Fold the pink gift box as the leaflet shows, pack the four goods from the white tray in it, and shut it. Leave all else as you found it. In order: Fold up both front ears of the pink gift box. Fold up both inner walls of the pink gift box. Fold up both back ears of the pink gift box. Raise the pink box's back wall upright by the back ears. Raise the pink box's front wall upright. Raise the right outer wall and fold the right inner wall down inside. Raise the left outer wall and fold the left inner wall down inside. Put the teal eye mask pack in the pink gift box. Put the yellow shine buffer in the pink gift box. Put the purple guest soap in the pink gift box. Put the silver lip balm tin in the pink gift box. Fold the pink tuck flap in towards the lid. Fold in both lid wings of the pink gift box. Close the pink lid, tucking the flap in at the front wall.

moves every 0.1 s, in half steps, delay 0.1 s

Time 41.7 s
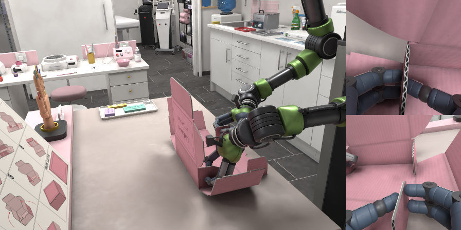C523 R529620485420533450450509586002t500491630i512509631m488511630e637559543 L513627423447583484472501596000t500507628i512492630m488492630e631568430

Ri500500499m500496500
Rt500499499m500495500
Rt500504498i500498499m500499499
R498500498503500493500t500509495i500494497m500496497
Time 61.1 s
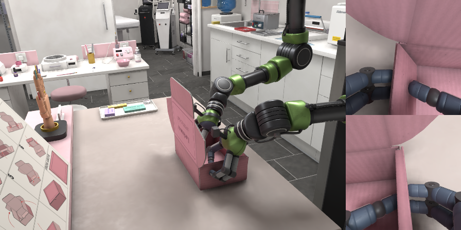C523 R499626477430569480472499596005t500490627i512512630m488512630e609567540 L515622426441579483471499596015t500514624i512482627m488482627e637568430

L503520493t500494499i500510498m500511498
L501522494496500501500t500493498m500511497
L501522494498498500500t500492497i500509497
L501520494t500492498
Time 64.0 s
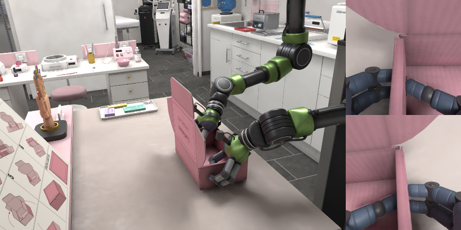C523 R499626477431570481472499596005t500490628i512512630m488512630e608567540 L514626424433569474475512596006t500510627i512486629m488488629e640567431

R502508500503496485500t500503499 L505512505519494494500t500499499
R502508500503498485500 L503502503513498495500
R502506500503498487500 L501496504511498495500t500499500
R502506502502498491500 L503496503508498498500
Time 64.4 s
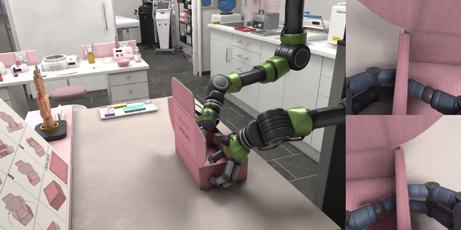C523 R500626477438576481471500596005t500490627i512512629m488512630e606568539 L515627425439577480471502596006t500510627i512486630m488487630e638568431

hold
Rt500502499i500496500 L502500502
Li500502499
hold
Ri500497499m500497498 Lm500503498
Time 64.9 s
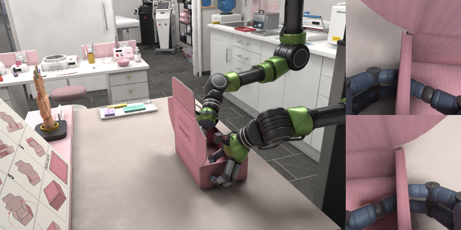C523 R500626477439577481470500595005t500490628i512512630m488512630e606568539 L515627425439577481471500596006t500510627i512487630m488487630e638568431

R502504500t500501500i500499500m500499500 L500500502t500499500i500501500m500501500
R502502500t500499500i500501500m500501500 L500498502t500501500i500499500m500499500
R502498500t500498500i500502500m500502500 L500494502t500502500i500498500m500498500
R502492502501500496500t500496500i500503500m500503500 L502488502t500504500i500497500m500497500
R507468503503500493500t500495500i500504500m500504500 L506464501503500493500t500505500i500496500m500496500
R511440506504500489500t500487501i500512500m500511500 L513440501504500489500t500513501i500489500m500489499
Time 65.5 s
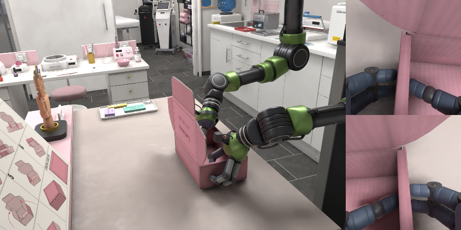C523 R500626477440578481470500595011t500487628i512516630m488515631e606568539 L515625425440577481471500596012t500513628i512484630m488484631e639568431

R514422507505500485500t500488501i500509500m500509500 L516422500505500485500t500512501i500491500m500491499
R516418507504500483500t500491501 L521418502504500483500t500509501m500494500
R518418506506500480500m500503500 L521418502506500480500
R520422508507500478500i500501500 L523422503507500478500
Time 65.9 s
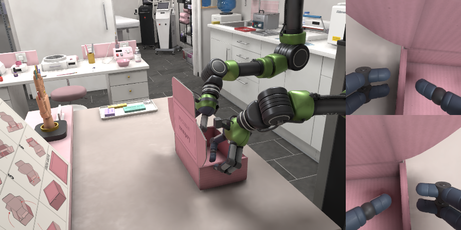C523 R502612478448583483470501595033t500475629i512525630m488524631e605568538 L518612425447583484471500596033t500525629i512475630m488475630e638568431

R520434508507500478500 L521434503507500478500
R518452506506502480500 L520450506506500480500
R513472505 L513472503
R507486503503500495500 L509488502501500494500
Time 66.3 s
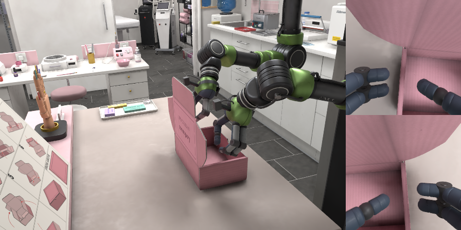C523 R506602479458590487471501596034t500474629i512525630m488526631e601568537 L522601426458590487471500596034t500526629i512474630m488475631e634568430

R504496501
hold
hold
hold
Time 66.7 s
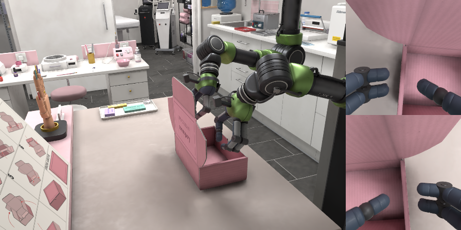C523 R506601479459591488470500596034t500474629i512525630m488526631e601568537 L522600426459590487471500596034t500526629i512474630m488475631e634568430

hold
Rt500497503i500502502m500502502
Rt500486511i500512510m500512510
Rt500470517i500530517m500529517
Rt500460513i500537514m500536514
Rt500467505i500531506m500531506
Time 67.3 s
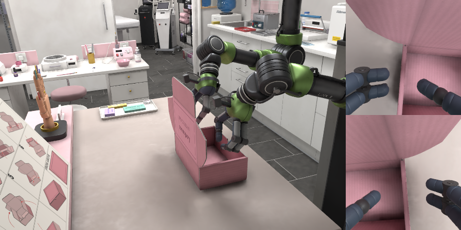C523 R506601479459591487470500596091t500445646i512553647m488553647e601568537 L522600426459590487471500596034t500526629i512474630m488475631e633568430

Rt500481500
Rt500491499i500510499m500511499
Ri500506499m500506499
hold
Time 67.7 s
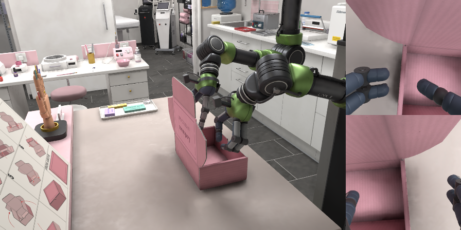C523 R506601479459591487470500596126t500425646i512573647m488573647e601568537 L522601426459590487471500596034t500526629i512474630m488475631e633568430

B499497503
B496489512
B492478525
B489467539
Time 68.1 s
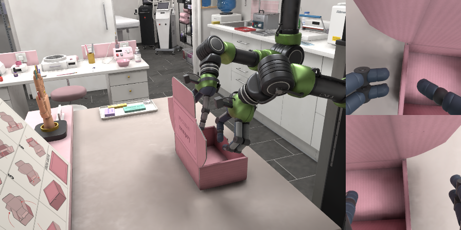C523 R507601478460591486467499594126t500424646i512574647m488574647e600568540 L525601426460591486467500594034t500526629i512474630m488475631e636568435

B486457550
B483448558
B482443564
B482440568
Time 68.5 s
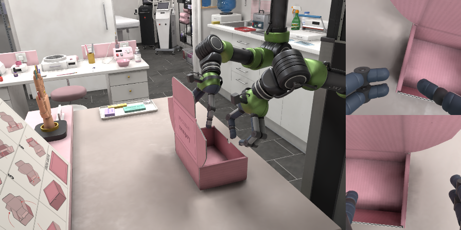C523 R510601481463590479451500587126t500424646i512574647m488574647e591568557 L537600432463590479452500587034t500526629i512474630m488475631e645568459

B482440569
B482441567
B483445562
B485452555
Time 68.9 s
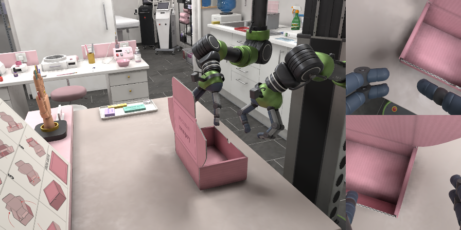C523 R513601482467591473436500577126t500424646i512574647m488574647e581568570 L548600440467590473436500577034t500526629i512474630m488475631e649568482

B487461546
B490470535
B493481522
B497493509
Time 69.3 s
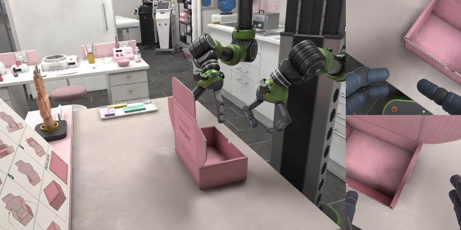C523 R515601484471590469426500568126t500424646i512574647m488574647e568568581 L555600447471590468427501568034t500526629i512474630m488475631e650568505

hold
hold
hold
hold
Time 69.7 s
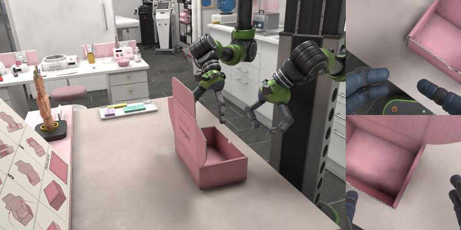C523 R516601483471591469426500568126t500424646i512574647m488574647e568568581 L556601446471590469427500568034t500526629i512474630m488475631e650568505

hold
hold
hold
hold
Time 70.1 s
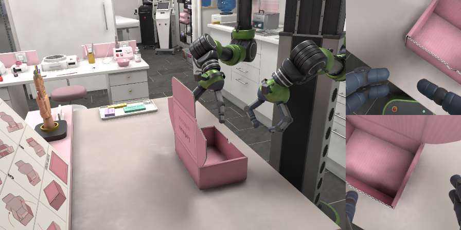C523 R515601484471591469426500568126t500424646i512574647m488574647e568568581 L556600447471590468427501568034t500526629i512474630m488475631e650568506

hold
R493500514502508498500t500505500i500495500m500495500
R480500529505518495500
R462500549508532490500t500504500i500495500
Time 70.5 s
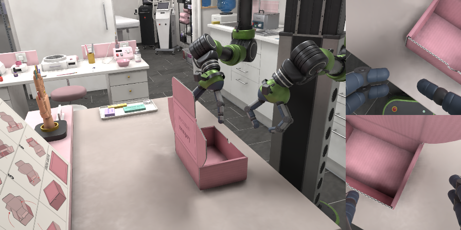C523 R514601486471591471429500571124t500428646i512570647m488570647e569568582 L556601446471590468427500568034t500526629i512474630m488475631e650568506

R449502565512544487500t500504500i500496500m500497500
R432502583514556480500t500504500i500496500m500496500
R421504597513566477500t500502500i500499500m500499500
R413504605512572473500t500510502i500493501m500493501
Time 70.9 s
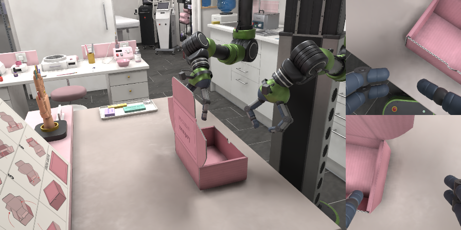C523 R503602499475596486455501589116t500433646i512565647m488566647e569568581 L556601446471590468427500568034t500526629i512474630m488475631e650568506

R412504610510574471500t500502500i500499500m500499500
R410504612508574472500t500508501i500493501m500494501
R409504614504574472500t500496498i500503499m500502499
R409504616501574475500t500496499i500503499
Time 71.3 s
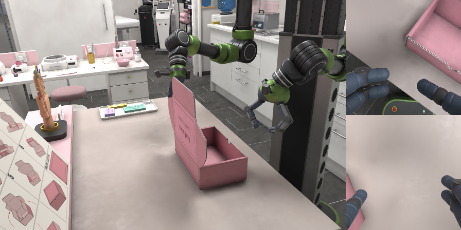C523 R489603517488599498493501600106t500439647i512561648m488562648e567568579 L556601446471590468427500568034t500526629i512474630m488475631e650568506

R409504616500576480500
R407506617499578488500
R407506619501578494500
R407506619502578500500
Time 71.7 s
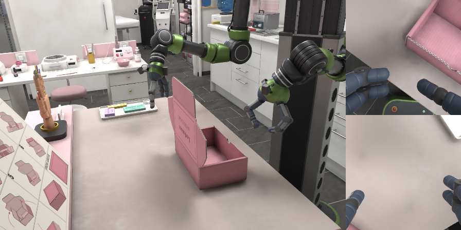C523 R470604540501600500545500589114t500434646i512565647m488565647e559568577 L556601446471590468427500568034t500526629i512474630m488475631e650568506

R409504618502578502500
R409504618502578502500
R411506616502576502500
R419504604500568502500
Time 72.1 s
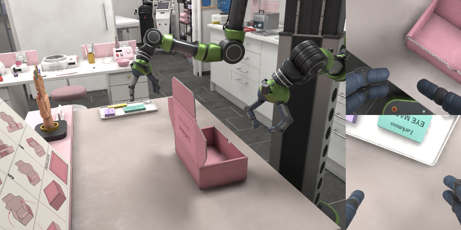C523 R454605561501600500581499558114t500434646i512565647m488565647e552567578 L556601446471590468427500568034t500526629i512474630m488475631e650568506

R430504589500558502500
R446502569502544502500
R462500551502532502500
R480498529502520502500
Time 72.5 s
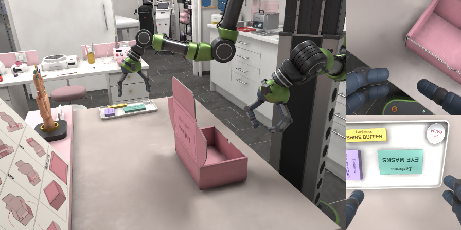C523 R443606575501600499595499531114t500434646i512565647m488565647e545565579 L556601446471590468427500568034t500526629i512474630m488475631e650568506

hold
hold
hold
hold
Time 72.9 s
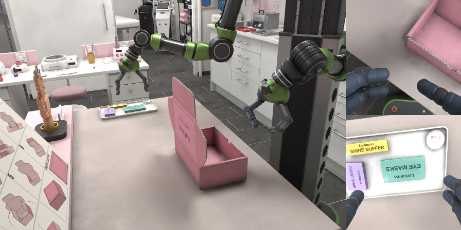C523 R442606576500600500596500527114t500434646i512565647m488565647e544565579 L556601446471590468427500568034t500526629i512474630m488475631e650568506

hold
R502498502
hold
R504498501
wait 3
R500508502
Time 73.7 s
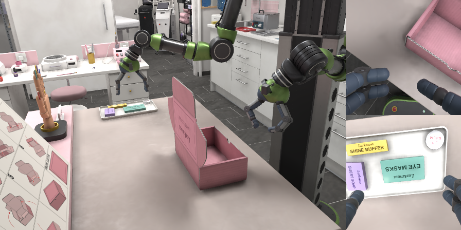C523 R442606576500600500596500528114t500434646i512565647m488565647e544565579 L556601446471590468427500568034t500526629i512474630m488475631e650568506

R499522504
R500542508500498502500
R498554509
R498562509
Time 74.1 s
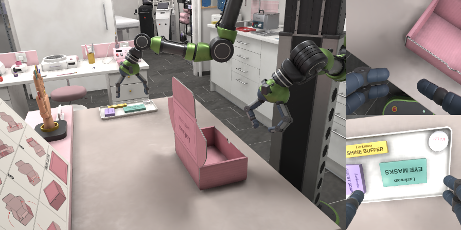C523 R442612577500600500596500528114t500434646i512565647m488565647e545565580 L556601446471590468427500568034t500526629i512474630m488475631e650568506

R498564509500498500500
R499558506
R501550504
R502536500
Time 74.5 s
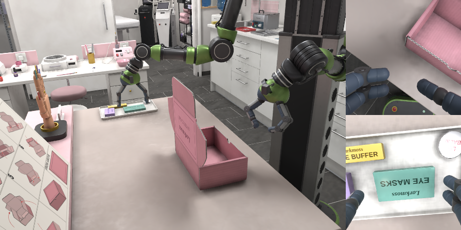C523 R441623578500600500596500529114t500434646i512565647m488565647e544565580 L556601446471590468427500568034t500526629i512474630m488475631e650568506

R502526500
R504514499
hold
hold
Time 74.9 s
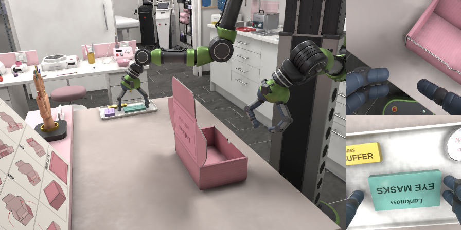C523 R441627578500600500596500529114t500434646i512565647m488565647e544565580 L556601446471590468427500568034t500526629i512474630m488475631e650568506

hold
Rt500504500i500496500m500496500
Ri500495500
Rt500504500i500495500m500496500
Rt500504500i500495500m500496500
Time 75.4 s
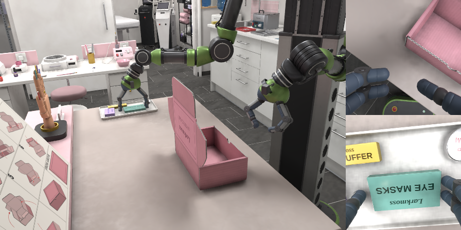C523 R441627578500600500596500529106t500438646i512560647m488561647e544565580 L556601446471590468427500568034t500526629i512474630m488475631e650568506

Rt500504500i500495500m500496500
Rt500504500i500495500m500495500
Rt500504500i500495500m500495500
Rt500499500i500499500m500495500
Rt500502500i500498500m500499500
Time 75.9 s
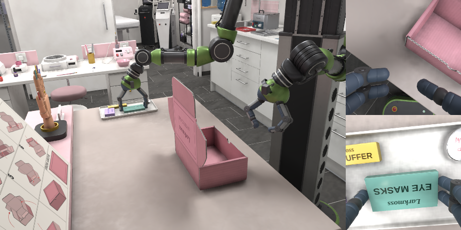C523 R441627578500600500596500529097t500441646i512556646m488556647e544565580 L556601446471590468427500568034t500526629i512474630m488475631e650568506

Rt500508501i500494501m500496501
Rt500515501i500490501m500492501
Rt500515501i500488501m500489501
Rt500514501i500487501m500488501
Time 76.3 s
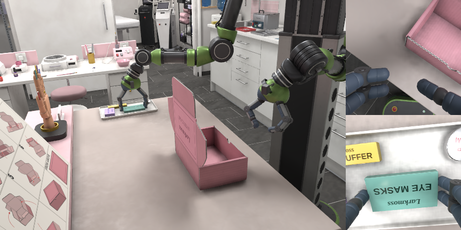C523 R441627578500600500596500529094t500444646i512555647m488555647e544565580 L556601446471590468427500568034t500526629i512474630m488475631e650568506

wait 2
R502480500
R502460500
R507432494500498502500
R517418482500492500500
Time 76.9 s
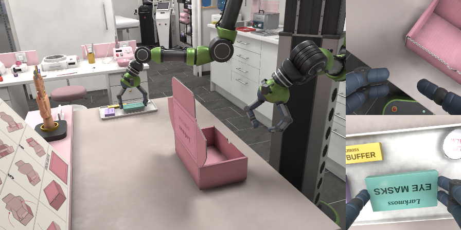C523 R441621578500600500596500529094t500444646i512554647m488555647e545565580 L556601446471590468427501568034t500526629i512474630m488475631e650568506

R542426448500480500500
R569448413500468500500
R590468390500460500500
R596478380500456500500
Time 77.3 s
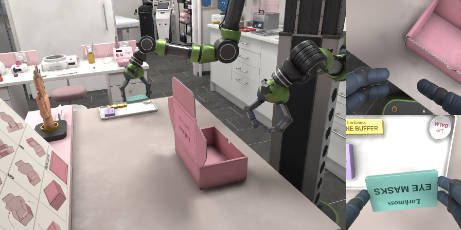C523 R451611565499600501589500545094t500444646i512554647m488555647e553567578 L556601446471590468427501568034t500526629i512474630m488475631e650568506

R598484378498454498500
R598486378498454498500
R598488378498454498500
R598488378500454500500
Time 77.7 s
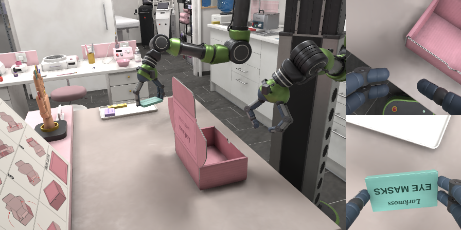C523 R466608546499600500576500565094t500444646i512554647m488555647e561568578 L556601446471590468427500568034t500526629i512474630m488475631e650568506

R598488376498454498500
R598486376498454498500
R599486376498454498500
R598486376498454498500
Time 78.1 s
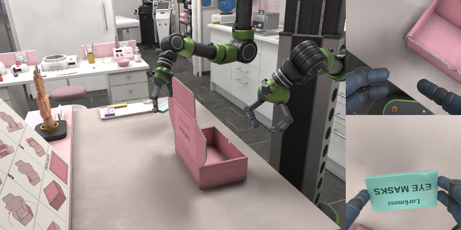C523 R485606521499600500552500586094t500444646i512554647m488555647e567568579 L556601446471590468427500568034t500526629i512474630m488475631e650568506

R595488375498454498500
R591490373498454498500
R583494367500454498500
R574496363500454498500
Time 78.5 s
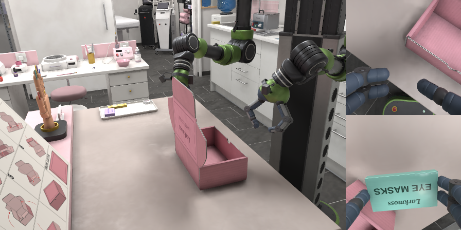C523 R501604499500600500526500597094t500444646i512554647m488555647e564568576 L556601446471590468427500568034t500526629i512474630m488475631e650568506

R567496358498456500500
R565498357498456500500
R564498355498454498500
R563498357498454498500
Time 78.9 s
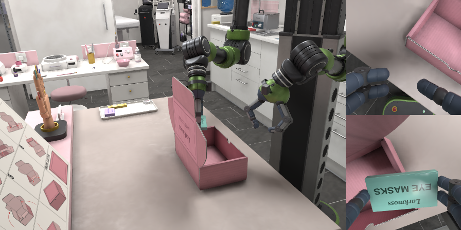C523 R511604477499600501502499600094t500444646i512554647m488555647e559567567 L556601446471590468427500568034t500526629i512474630m488475631e650568506

R555498371498460498500
R549498389498466498500
R537498416498474498500
R527498439498480500500
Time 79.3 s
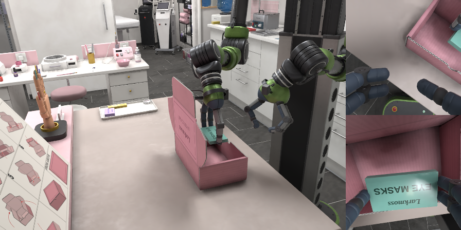C523 R522604453500600500476500597094t500444646i512554647m488555647e553561548 L556601446471590468427500568034t500526629i512474630m488475631e650568506

R515498466
hold
hold
hold
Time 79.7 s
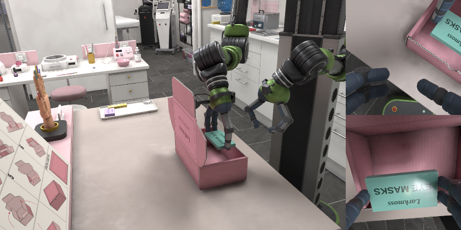C523 R523604448499600500471500596094t500444646i512554647m488555647e552560544 L556601446471590468427500568034t500526629i512474630m488475631e650568506

hold
hold
hold
R499498504
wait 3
